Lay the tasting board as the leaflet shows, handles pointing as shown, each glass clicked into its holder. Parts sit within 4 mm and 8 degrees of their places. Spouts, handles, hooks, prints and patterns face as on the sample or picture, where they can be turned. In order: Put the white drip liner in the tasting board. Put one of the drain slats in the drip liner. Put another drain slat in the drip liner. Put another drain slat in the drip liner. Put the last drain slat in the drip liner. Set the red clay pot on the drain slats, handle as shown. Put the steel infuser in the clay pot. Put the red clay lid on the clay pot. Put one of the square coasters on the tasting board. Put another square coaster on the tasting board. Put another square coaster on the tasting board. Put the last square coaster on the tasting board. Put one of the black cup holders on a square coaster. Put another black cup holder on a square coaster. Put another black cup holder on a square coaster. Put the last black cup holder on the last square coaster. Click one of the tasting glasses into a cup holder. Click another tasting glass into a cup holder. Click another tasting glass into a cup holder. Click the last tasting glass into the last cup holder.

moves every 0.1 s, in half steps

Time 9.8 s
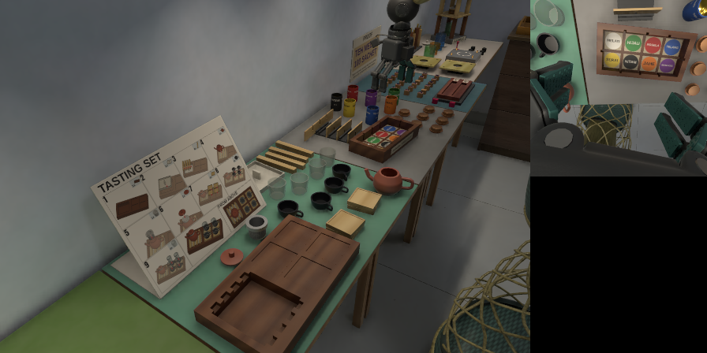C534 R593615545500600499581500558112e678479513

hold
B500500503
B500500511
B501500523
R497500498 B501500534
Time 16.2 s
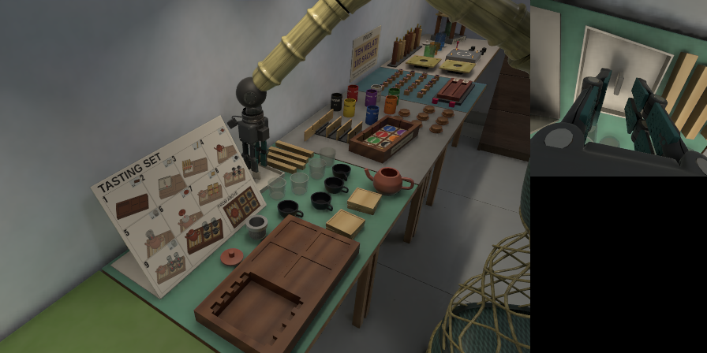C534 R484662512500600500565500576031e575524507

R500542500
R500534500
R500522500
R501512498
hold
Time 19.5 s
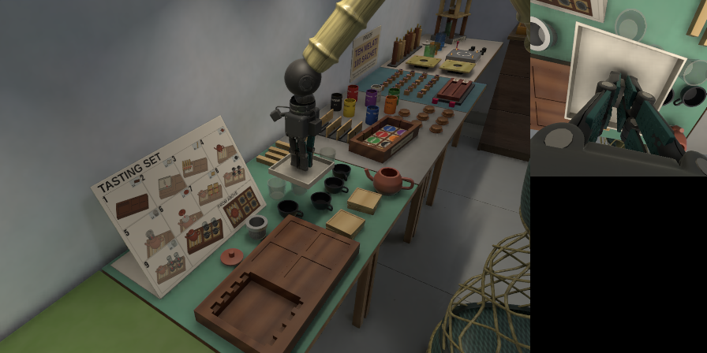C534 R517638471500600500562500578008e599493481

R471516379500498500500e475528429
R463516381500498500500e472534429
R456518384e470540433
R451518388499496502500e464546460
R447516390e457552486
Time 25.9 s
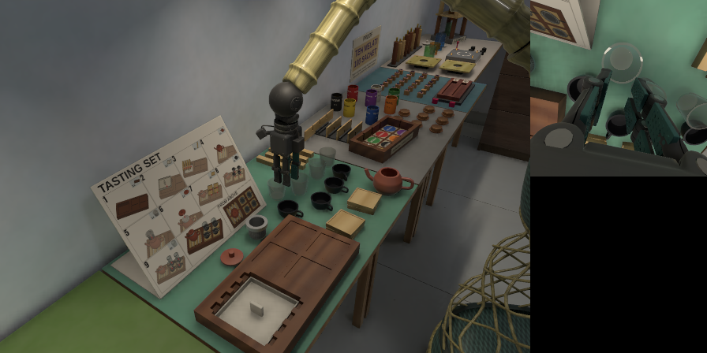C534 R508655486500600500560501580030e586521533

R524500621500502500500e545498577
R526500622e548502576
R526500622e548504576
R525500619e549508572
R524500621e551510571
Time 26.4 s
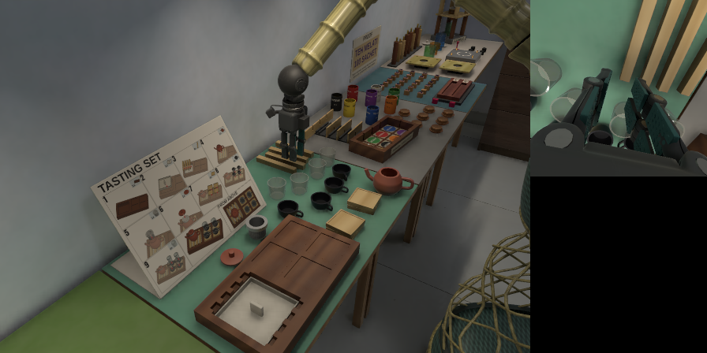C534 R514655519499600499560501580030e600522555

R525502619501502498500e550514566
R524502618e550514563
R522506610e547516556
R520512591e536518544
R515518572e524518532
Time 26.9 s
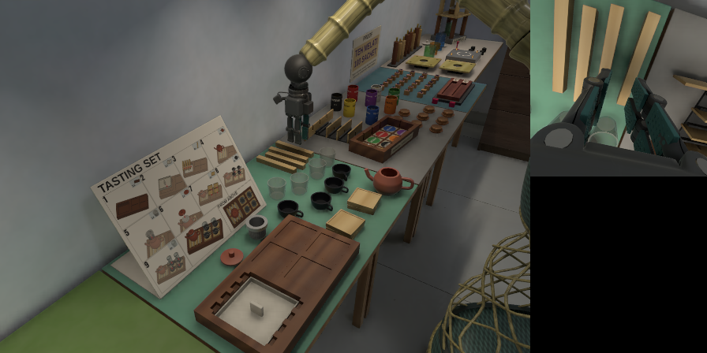C534 R520657546500600499561501579030e612527571

R509520541e508514517
R505522515e497510505
R500514500e494506498
Re497502498
hold
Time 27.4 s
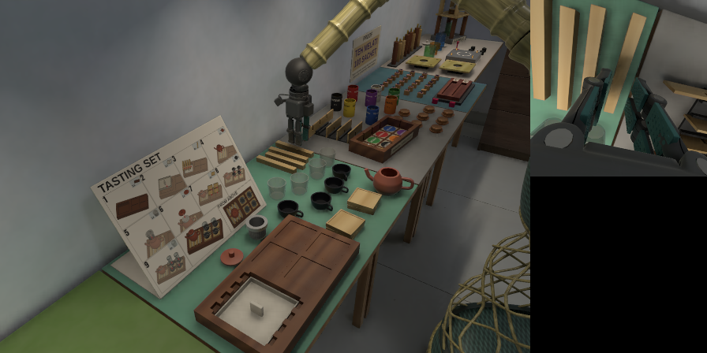C534 R520661552500600500561500579030e613529574

R501498498
hold
hold
R499498497
hold
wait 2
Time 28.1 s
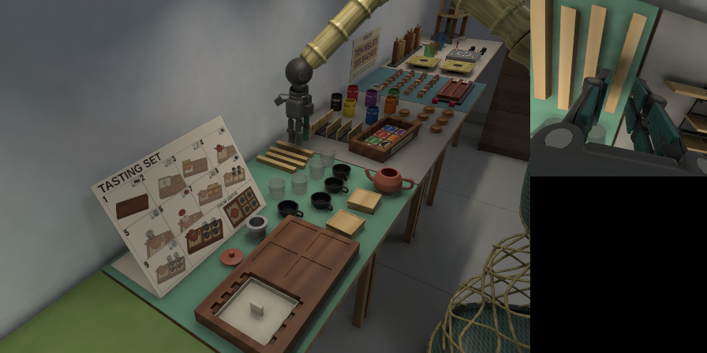C534 R520661551500600500561500579030e613529574

R498514499
R498530499
R498536499
R498530499
R500518500
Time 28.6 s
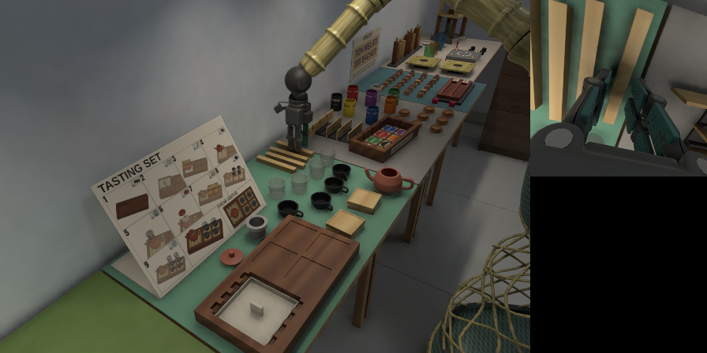C534 R520668551500600500561500579030e610532573

R501508498e498508503
Re501504503
hold
R500498500502500501484
hold
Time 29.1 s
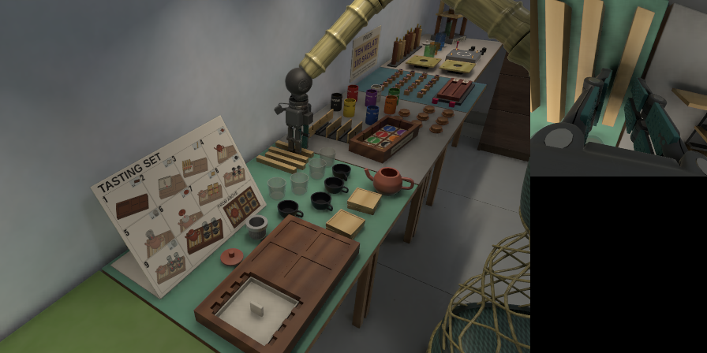C534 R520668552500600500561500579024e609533573

R500500500500500500500
R501502498
R500504500
hold
hold
R500500500
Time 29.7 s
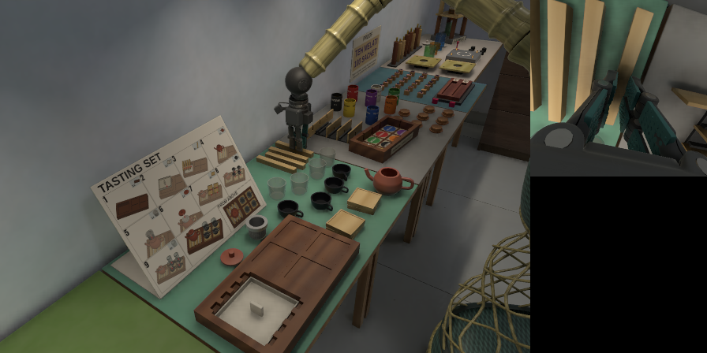C534 R520668551500600500561500579015e610533573

hold
hold
R501500498
hold
R500500500
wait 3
R501500498500500500516
hold
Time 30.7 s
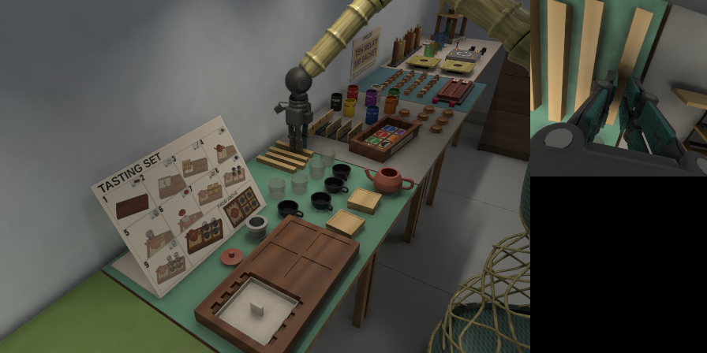C534 R520668552500600500561500579015e610532573

hold
R498498499
hold
R500490500
R501480498
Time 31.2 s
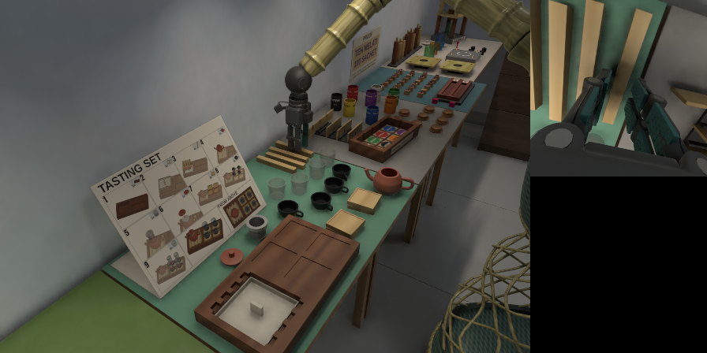C534 R520667552500600500561500579030e610532573

R501462498
R501448498
hold
R500496500
R498510499
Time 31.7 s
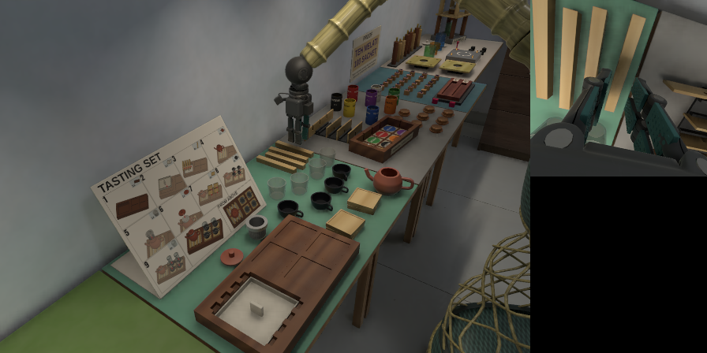C534 R520660552500600500561500579030e613528573

hold
R501498498
Re502504504
hold
hold
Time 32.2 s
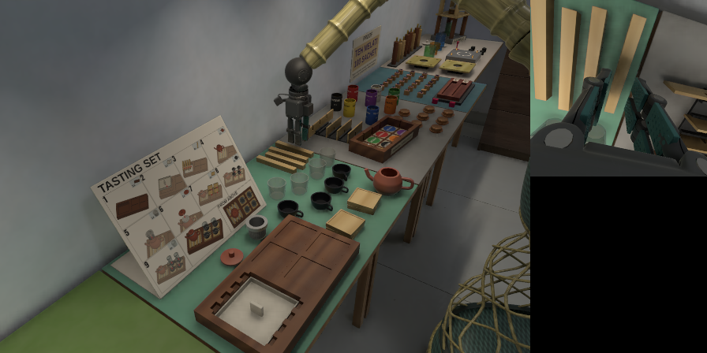C534 R520660552500600500561500579030e613529573

hold
hold
hold
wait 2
R501514498
R501528498
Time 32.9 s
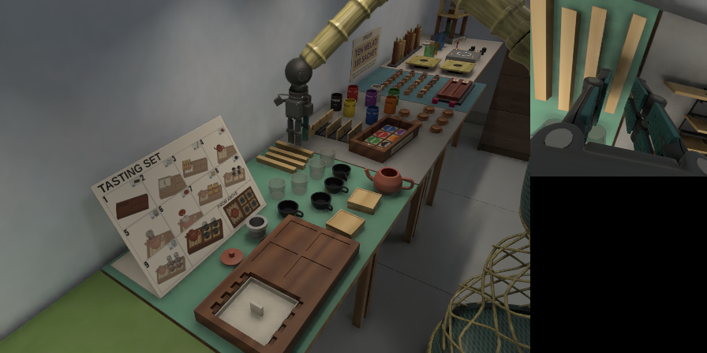C534 R520661551500600500561500579030e612529573

R500536500
R500532500
R500520500e493512503
R500508500e498508503
Re499502502
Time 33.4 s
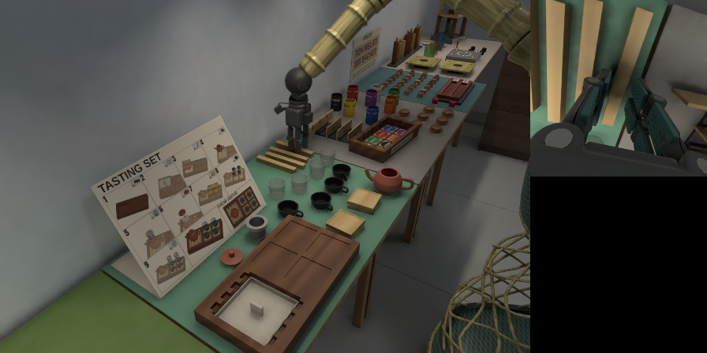C534 R520668552500600500561500579030e609533573

R501500498500500500484
hold
hold
hold
hold
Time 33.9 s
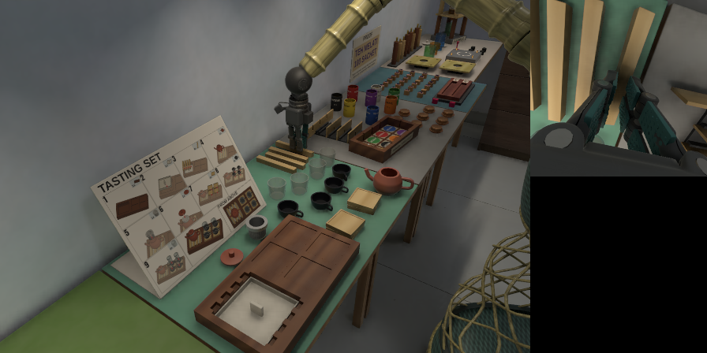C534 R520668551500600500561500579015e609532573

hold
R500500500
hold
hold
hold
R500500500500500500516
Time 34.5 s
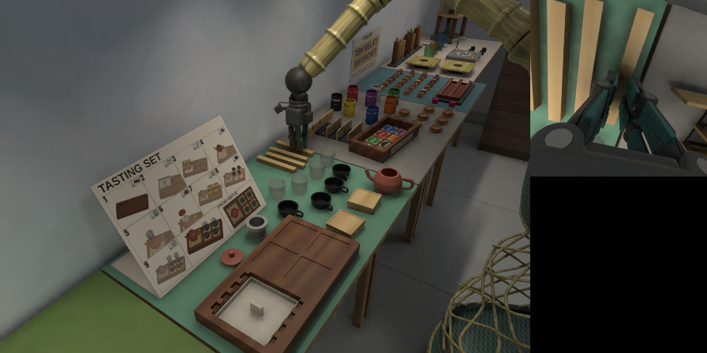C534 R520668552500600500561500579014e609532573

hold
hold
hold
R499496497
R499486497
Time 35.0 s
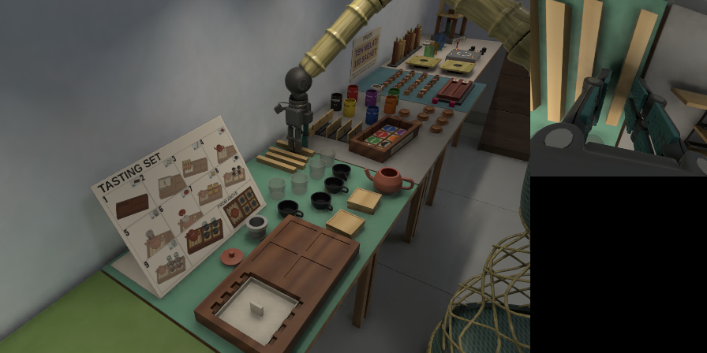C534 R520668552500600500561500579030e610532573

R501472498
R501454498
R501452498
R501478498
R500504500
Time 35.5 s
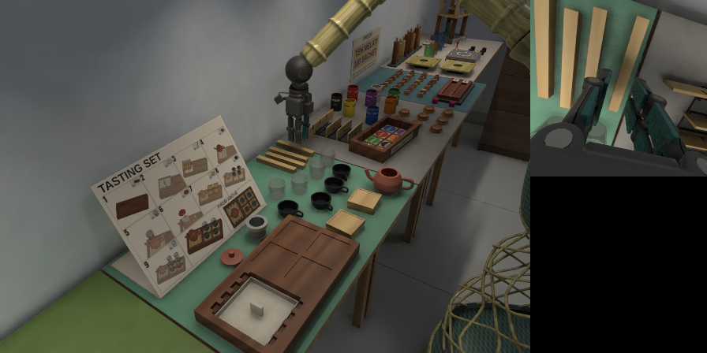C534 R520659551500600500561500579030e613528572

Re496508502
hold
R501498498502500501500
R499498497
hold
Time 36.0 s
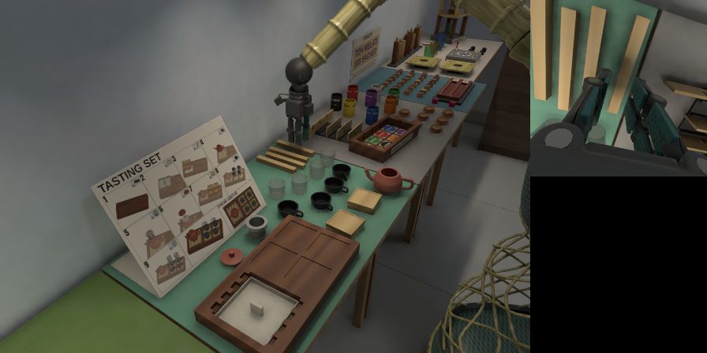C534 R520660551500600500561500579030e612528572

hold
hold
R500500500
hold
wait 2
R505504503
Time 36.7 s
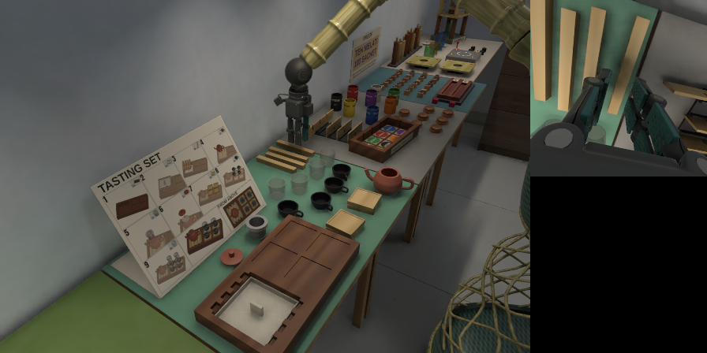C534 R520661552500600500561500579030e612528572

R507508507
R506516506
R503522502
R501528498e490520505
R501528498e490520505
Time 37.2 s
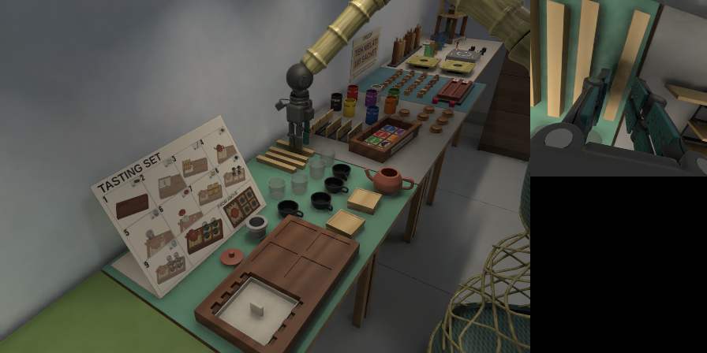C534 R521666553500600500561500579030e611531573

R502520501500498500500e492512502
R500508500
R499502497500500500500
hold
hold
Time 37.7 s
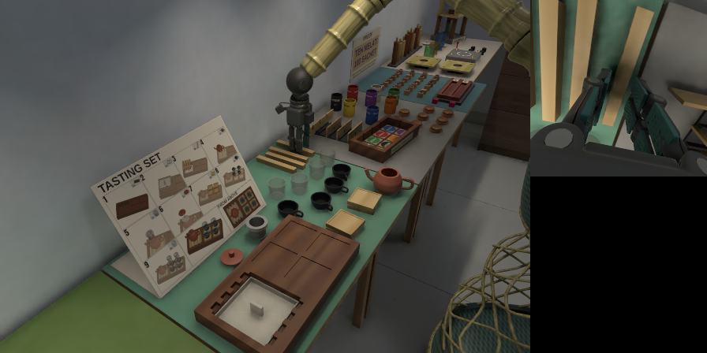C534 R521668553500600500561500579030e610532573

R500498500500500500484
hold
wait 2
R500504500
hold
hold
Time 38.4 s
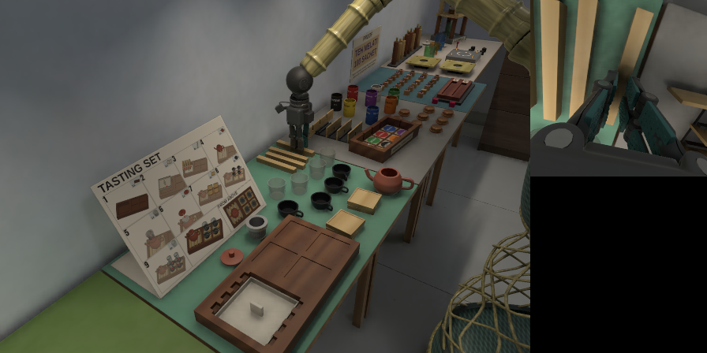C534 R521668553500600500561500579014e610532573

R500500500
hold
hold
hold
R501500498500500500516
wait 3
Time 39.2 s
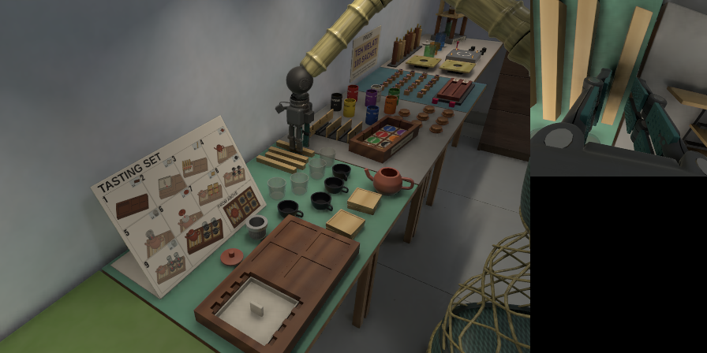C534 R521668553500600500561500579030e610532573

R498494499
R500486500
R500472500
R501454498
R501454498
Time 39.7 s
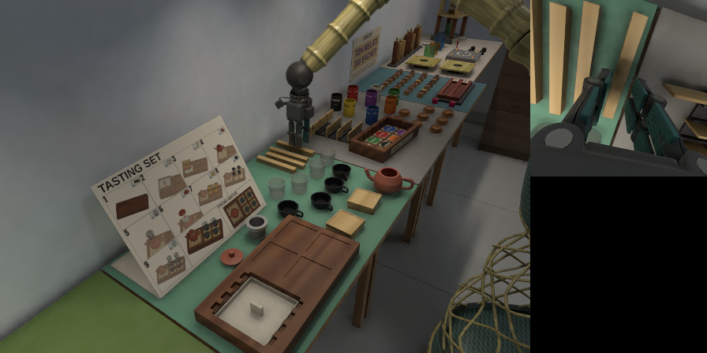C534 R521662553500600500561500579030e613529573

R501480498
R500504500
hold
hold
hold
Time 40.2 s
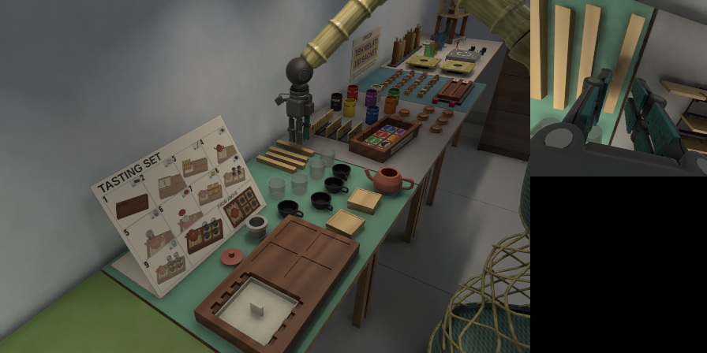C534 R521661553500600500561500579030e613528573

hold
hold
R498516499e495512504
R499530497e486520503
R499536497e486518500
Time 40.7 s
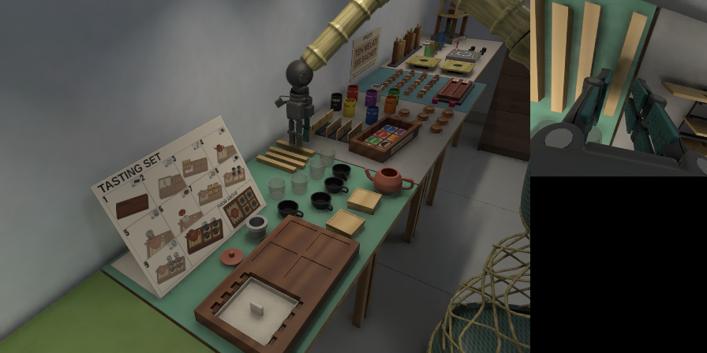C534 R521664553500600500561500579030e612530573

R498532499e487516499
R500520500
R501508498
hold
hold
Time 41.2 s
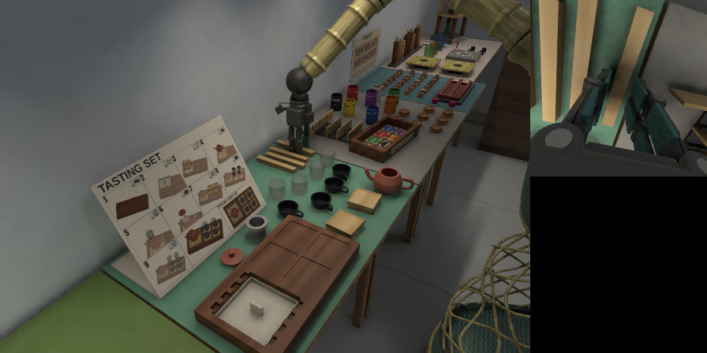C534 R521669553500600500561500579030e610532573

R498500499500500500484
hold
hold
hold
hold
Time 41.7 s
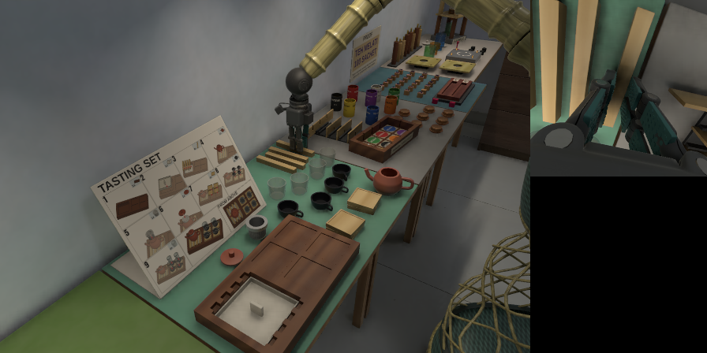C534 R521669553500600500561500579018e610533573

R500498500500500500494
hold
R501498498
R501498498
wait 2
R501484498
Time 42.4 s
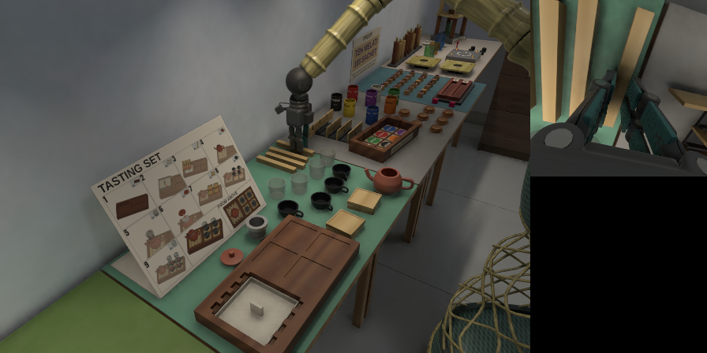C534 R521669553500600500561500579018e610533573

R500464496
R504438483e521468497
R506424466e525456490
R507428433e514450475
R508442403e497450460
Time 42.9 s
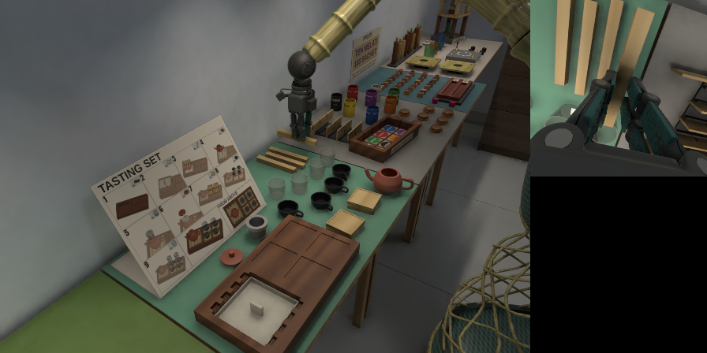C534 R522652542500600500561500579018e614523570

R505464382e478458445
R500482374e465466437
R495494371e455476433
R488498371e450482430
R484500370499498502500e448488426
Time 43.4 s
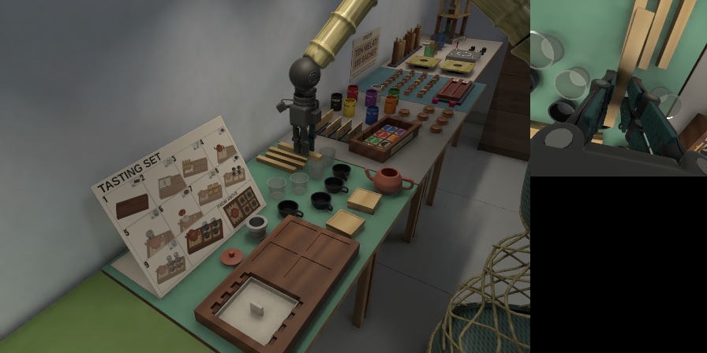C534 R521649509500600500561499579018e605514553

R479500370e447492423
R475500372e447498420
R472500374e448502419
R469500375e449506417
R466500376500498500500e450510415
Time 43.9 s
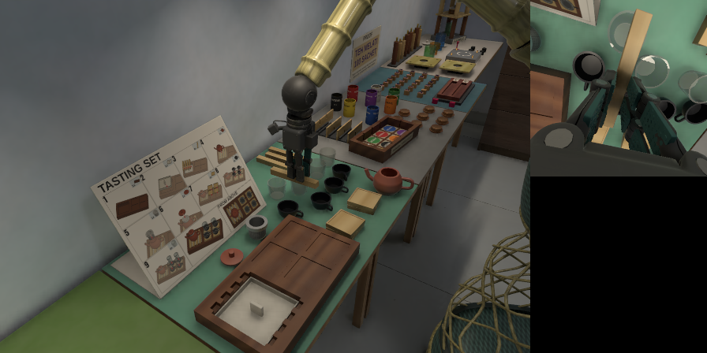C534 R514649474500600501560499580018e590513530

R463498376e453514415
R462500375e456518414
R461500377e458522413
R459500376e461524413
R459500379499498502500e464528412
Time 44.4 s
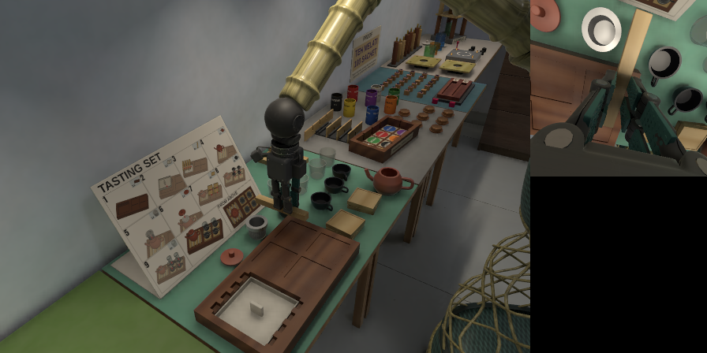C534 R504649441501600501559499580018e578519506

R459500379e467532412
R459498379e469536411
R459498376e470540409
R459500376e474544407
R459502379499498502500e477548407
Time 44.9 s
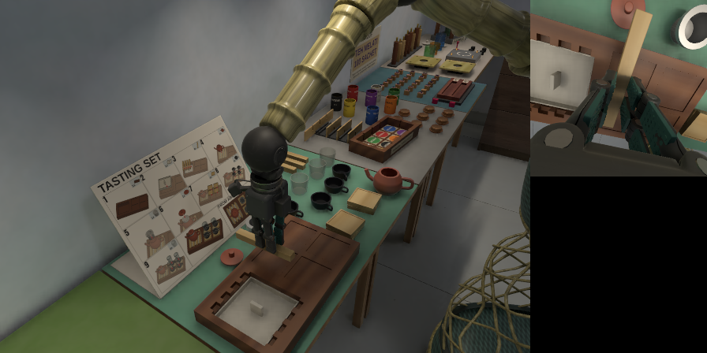C534 R493649407501600501559499581018e570530481

R462500378e481552404
R463500376e485558402
R467508381e489564403
R469514389e490570408
R477524411e487576435
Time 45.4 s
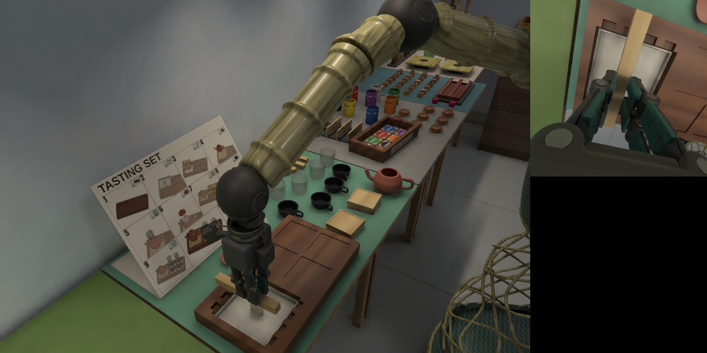C534 R485651376501600500558499581018e566547455

R483532434e488574456
R490534465
R494526487
R498514499
R501508503
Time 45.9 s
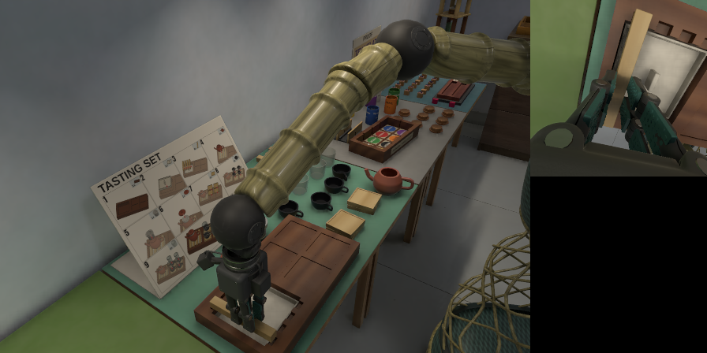C534 R483657369500600500558500581018e564559447

hold
R500502500
hold
hold
R501496503502498504500
R501492503503498507500e501488506
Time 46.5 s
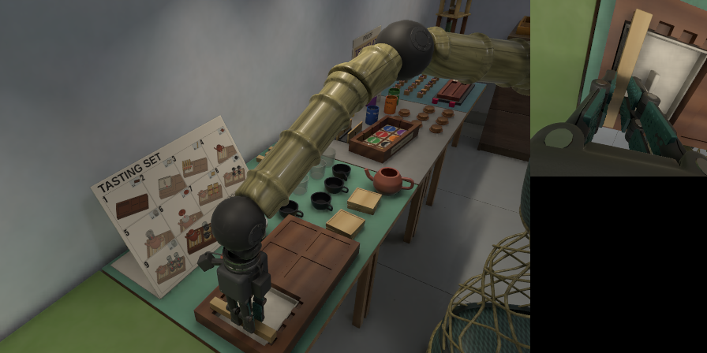C534 R483658369499600501558500582018e564558447

R502492501e497496508
R502498501502500501500
R500500500
hold
hold
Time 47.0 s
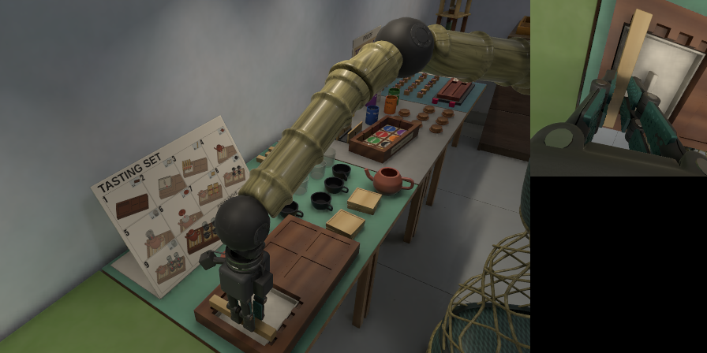C534 R483657369497600502557500582018e564558448

hold
hold
R503504499
R503508499
R501510498
R500508500
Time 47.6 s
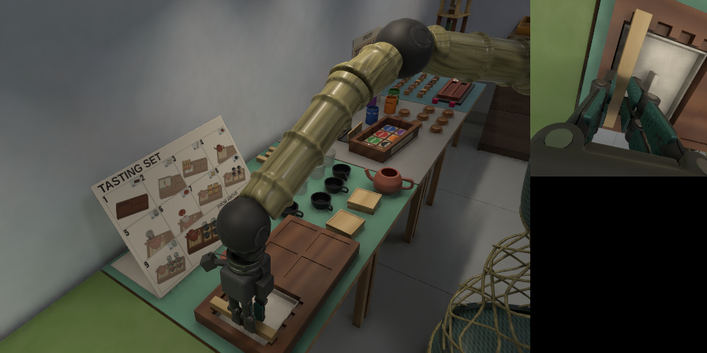C534 R483659369497600502557500582018e564558448

R500510500
R500510500
R500510500e495514508
R500508500e496512507
Re498506503
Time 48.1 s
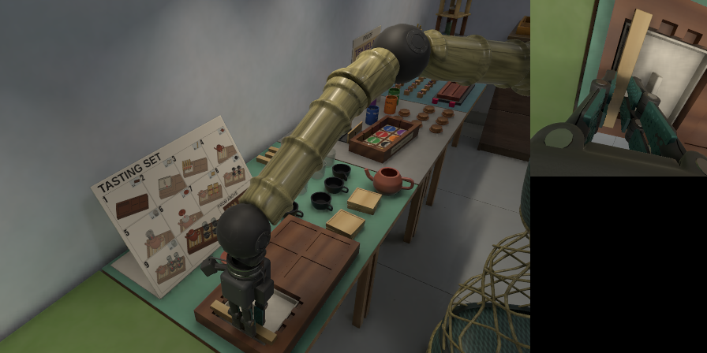C534 R483661369497600502557500582018e563561448

hold
hold
hold
hold
R502500501500500500510
R500500500500500500504
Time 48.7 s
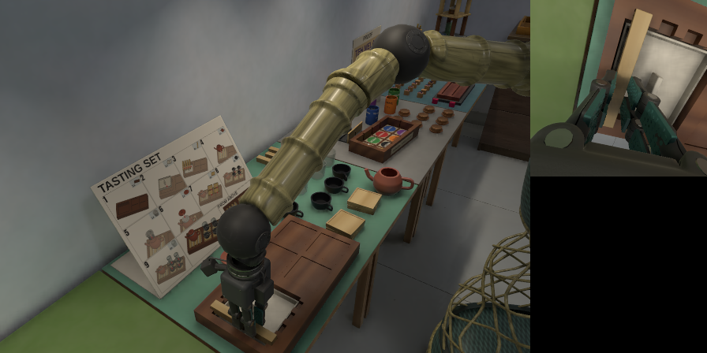C534 R483661369497600502557500582019e563561449

R500496500
R502486504
R505474515
R507472548
R513478580e497448574
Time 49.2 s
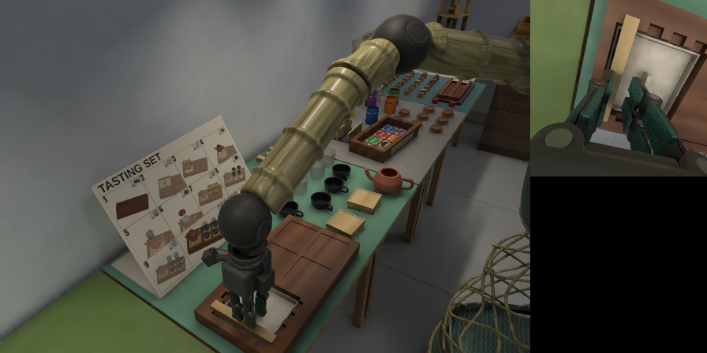C534 R484658371497600502557500582022e564555453

R517484606e498444599
R521490618499502497503e502446604
R522496624e506450604
R524500625e511456605
R527500627e515460605
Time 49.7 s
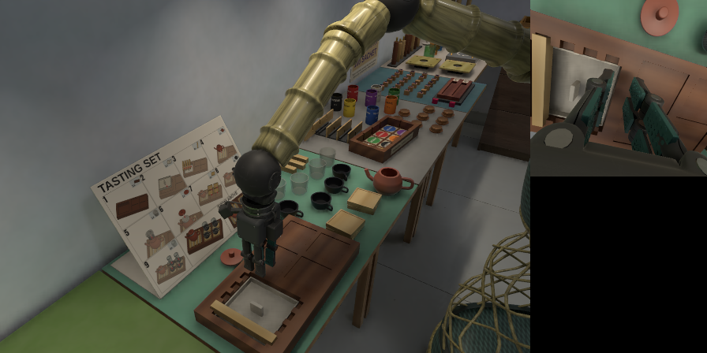C534 R489655404497600502558500581025e565541480

R528498630e520462606
R528498630499500497500e522468602
R526498626e526472600
R526500626e529478599
R526500626e531480596
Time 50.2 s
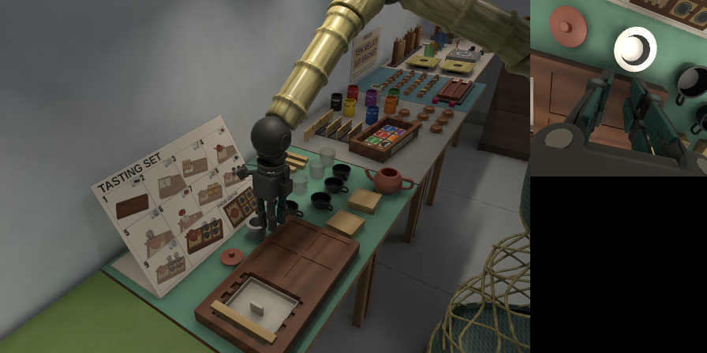C534 R496655435498600501558501582025e571532508

R525500628499502497500e535484594
R522500628e537488593
R520500627e540492593
R518500626e541496588
R517498628501500498500e543500585
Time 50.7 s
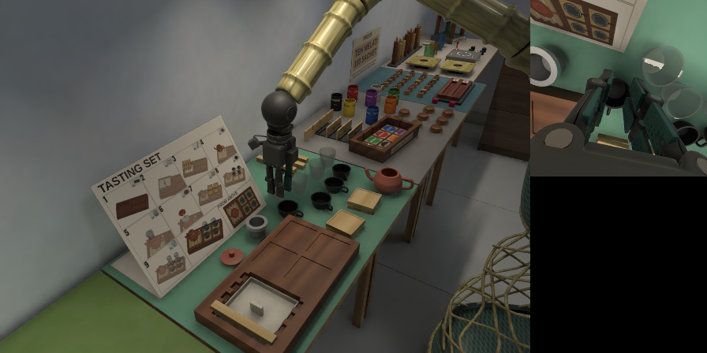C534 R502655474498600500558501581025e581529534

R515498629e544504583
R510500628e543508580
R508500627499500497500e544512576
R506502623e541516569
R502504618e538520563
